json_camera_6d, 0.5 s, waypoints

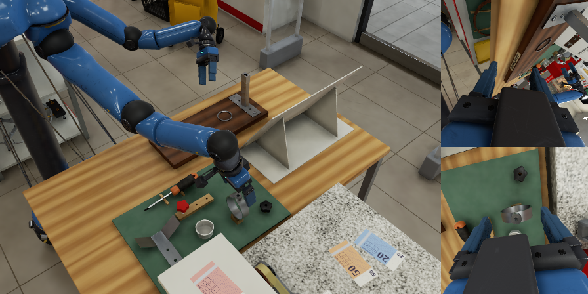R 53 121 1161, 21 56 80, 60 57 -56, 94. L -53 -269 1639, 1 100 -9, 55 -8 -83, 62. Base. Camera 1073, -1 -69 -72
{"right": {"position": [0.053, 0.121, 1.161], "rotation": [0.770, -0.602, 0.211, 0.601, 0.573, -0.558], "gripper": 0.094}, "left": {"position": [-0.053, -0.269, 1.639], "rotation": [0.835, 0.045, 0.548, 0.550, -0.078, -0.832], "gripper": 0.062}, "base": [0.000, 0.000, 0.000]}

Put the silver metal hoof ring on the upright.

{"right": {"position": [0.050, 0.163, 1.199], "rotation": [0.775, -0.597, 0.207, 0.594, 0.577, -0.561], "gripper": 0.094}, "left": {"position": [-0.054, -0.269, 1.639], "rotation": [0.836, 0.044, 0.548, 0.549, -0.077, -0.832], "gripper": 0.062}, "base": [0.000, 0.000, 0.001]}
